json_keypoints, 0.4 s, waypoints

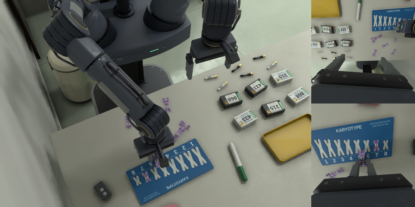R 593 -77 44, 0 0 -100, 9 -100 0, 21. L 477 132 257, 0 0 -100, 0 -100 0, 110. Camera 995 -188 1021, -51 15 -85, 32 95 -2
{"right": {"points": [593.3, -76.9, 164.1, 591.5, -56.8, 44.1, 595.3, -97.6, 44.2]}, "left": {"points": [476.9, 132.2, 377.4, 476.7, 67.2, 257.4, 476.7, 197.2, 257.5]}}

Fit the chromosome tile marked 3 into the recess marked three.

{"right": {"points": [617.3, -4.3, 153.6, 615.5, 14.9, 33.6, 620.6, -23.0, 33.6]}, "left": {"points": [476.8, 132.9, 377.4, 476.7, 67.9, 257.4, 476.7, 197.9, 257.4]}}
